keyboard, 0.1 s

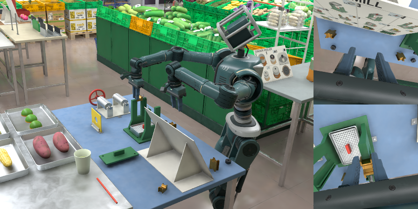R -101 794 1931, -1 100 -1, -53 0 85, 24. L 124 700 1585, 14 99 9, -55 0 84, 42. Base. Camera 1861, 1 40 92, 100 -3 0

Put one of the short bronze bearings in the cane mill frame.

R> f13 x24
